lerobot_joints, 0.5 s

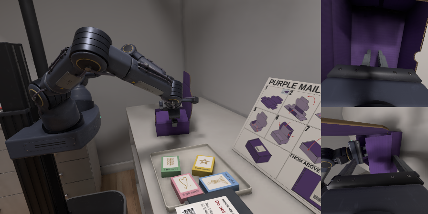R joints 41 54 40 90 2 42 -8, 539 -136 109, 15 78 -61, -8 -60 -79, 110. L joints 1 70 26 73 -34 48 -63, 551 -20 17, -4 -32 -95, -99 13 0, 20. Torso joints 511. Base. Camera 354 -976 387, 14 95 -28, 98 -17 -8
{"right_j1.pos": 40.5, "right_j2.pos": 54.5, "right_j3.pos": 40.5, "right_j4.pos": 90.0, "right_j5.pos": 1.6, "right_j6.pos": 42.3, "right_j7.pos": -8.4, "right_grip.pos": 100, "left_j1.pos": 0.9, "left_j2.pos": 69.5, "left_j3.pos": 25.7, "left_j4.pos": 72.7, "left_j5.pos": -34.3, "left_j6.pos": 47.9, "left_j7.pos": -62.6, "left_grip.pos": 19, "t1.pos": 510.6, "forward.pos": 0.0, "left.pos": 0.0, "turn_left.pos": 0.0}

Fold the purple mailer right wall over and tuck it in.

{"right_j1.pos": 48.4, "right_j2.pos": 61.3, "right_j3.pos": 46.2, "right_j4.pos": 87.9, "right_j5.pos": 5.4, "right_j6.pos": 46.3, "right_j7.pos": -16.5, "right_grip.pos": 62, "left_j1.pos": 0.9, "left_j2.pos": 70.7, "left_j3.pos": 25.2, "left_j4.pos": 72.4, "left_j5.pos": -34.7, "left_j6.pos": 46.9, "left_j7.pos": -62.6, "left_grip.pos": 19, "t1.pos": 509.8, "forward.pos": 0.0, "left.pos": 0.0, "turn_left.pos": 0.0}
